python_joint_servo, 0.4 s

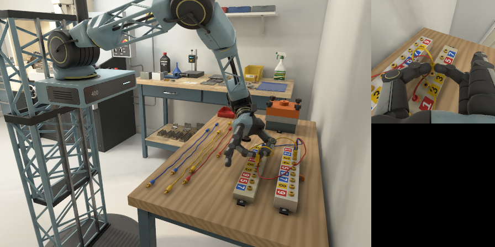R joints 9 70 42 103 74 -97 69, 743 21 960, 35 -81 -46, -92 -38 -3, 5, tips 0 -16 159, 30 103 174, 0 12 162, -30 94 176. Torso joints 649. Base. Camera 775 -762 1350, -32 88 -35, 94 34 0
arm.servo_j([0.161, 1.222, 0.735, 1.798, 1.295, -1.690, 1.208])
arm.gripper.move(0.005)
arm.move_thumb(0.000, -0.016, 0.159)
arm.move_index(0.030, 0.103, 0.174)
arm.move_middle(0.000, 0.012, 0.162)
arm.move_ring(-0.030, 0.094, 0.176)
torso.move(0.649)
base.move(0.000, 0.000, 0.000)

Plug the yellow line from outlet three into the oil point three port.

arm.servo_j([0.153, 1.234, 0.728, 1.791, 1.287, -1.694, 1.230])
arm.gripper.move(0.000)
arm.move_thumb(0.000, -0.006, 0.154)
arm.move_index(0.030, 0.108, 0.170)
arm.move_middle(0.000, -0.005, 0.152)
